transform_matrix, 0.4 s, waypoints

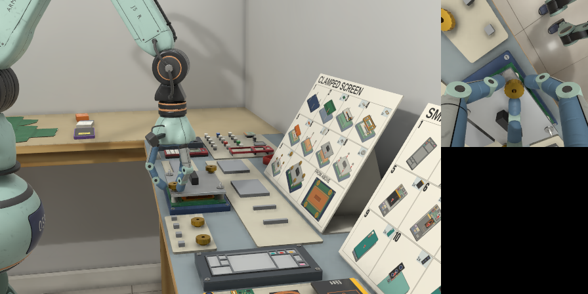R 361 -72 60, -1 -1 -100, -44 90 0, 30, tips 0 -23 146, 20 12 146, -20 12 147. Base. Camera 250 -1191 410, 18 95 -24, 98 -19 -1
matrix: -0.897 -0.443 -0.005 0.361 -0.443 0.897 -0.005 -0.072 0.007 -0.002 -1.000 0.060; gripper: 0.030; thumb: 0.000 -0.023 0.146; index: 0.020 0.012 0.146; middle: -0.020 0.012 0.147
base: 0.000 0.000 0.000

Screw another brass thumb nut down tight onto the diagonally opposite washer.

matrix: -0.459 -0.889 -0.001 0.361 -0.889 0.459 -0.006 -0.072 0.006 -0.002 -1.000 0.060; gripper: 0.008; thumb: 0.000 -0.021 0.147; index: 0.013 0.008 0.147; middle: -0.015 0.009 0.147
